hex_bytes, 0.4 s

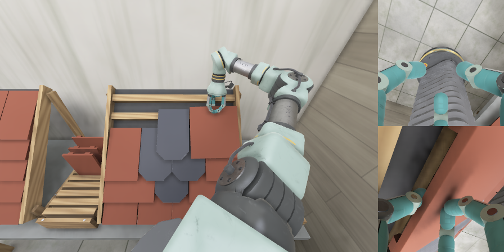R 129 363 598, -2 100 -5, -1 -5 -100, 16, tips 0 -25 149, 6 10 143, -2 11 144. L -515 380 -365, 0 100 0, -82 0 57, 40, tips 0 28 147, 24 -14 147, -24 -14 147. Base. Head -56 38. Camera 1547, 0 62 79, 100 0 0

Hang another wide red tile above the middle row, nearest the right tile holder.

7F981984987E80E7FCD4880080080080080080080080080081B7F880A800800800B69800800800800800800800800800800800800800800
